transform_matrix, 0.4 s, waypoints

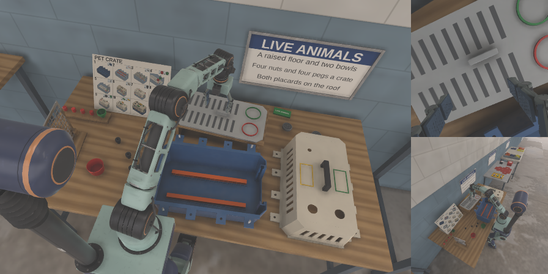R 651 -178 245, 8 -1 -100, -23 -97 -1, 94. Base. Camera -221 -220 1192, 58 6 -81, 17 -98 5
matrix: 0.970 -0.232 0.077 0.651 -0.232 -0.973 -0.005 -0.178 0.076 -0.013 -0.997 0.245; gripper: 0.094
base: 0.000 0.000 0.000

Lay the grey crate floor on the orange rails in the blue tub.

matrix: 0.992 -0.082 0.093 0.689 -0.081 -0.997 -0.012 -0.205 0.093 0.004 -0.996 0.245
